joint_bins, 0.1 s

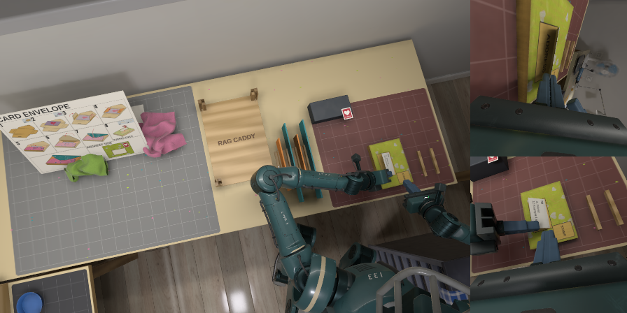R joints 76 38 -73 128 -129 80 57, 452 -47 892, 58 33 -74, 49 -87 0, 0. L joints 88 44 -104 119 42 -25 -49, 474 8 844, 46 -71 -53, 22 -49 84, 0. Torso joints 263. Base. Camera 158 493 2092, 15 5 -99, 33 -95 0

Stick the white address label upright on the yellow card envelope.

125 125 126 118 126 121 121 10 126 127 130 129 125 125 131 7 128 128 128 128
